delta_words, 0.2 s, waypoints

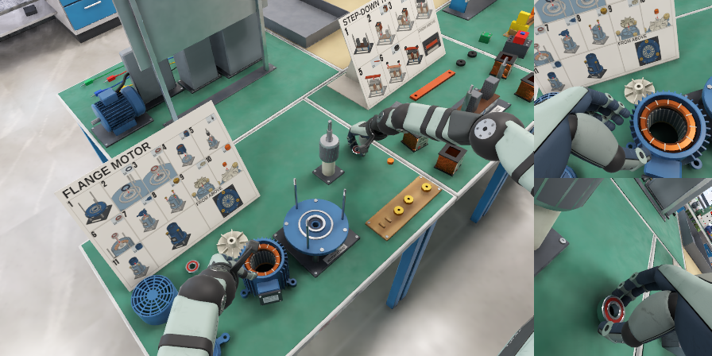R 187 886 826, 1 100 0, -50 0 87, 29, tips 12 17 105, 20 59 106, 6 58 105, -8 34 49. L -125 763 387, 49 83 27, 75 -25 -61, 43, tips 13 -11 104, 18 -67 105, 3 -67 105, -10 -69 102. Base. Camera 902, -7 77 64, 100 10 0

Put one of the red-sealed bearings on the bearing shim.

R up 26 near 1 tipaway 0 close 15t501513498i499493499m500496498r500501499 L right 0 open 1t500500500i500500500m500500500 B500500500
